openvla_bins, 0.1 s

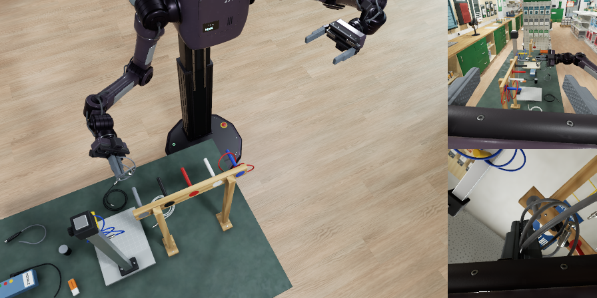R -330 77 1043, 44 79 -43, 54 15 83, 4. L 298 -302 997, -82 51 -25, -56 -67 49, 110. Base. Camera 2174, 5 -50 -87

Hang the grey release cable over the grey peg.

129 132 125 131 133 125 0 128 128 128 128 128 128 255 128 128 128
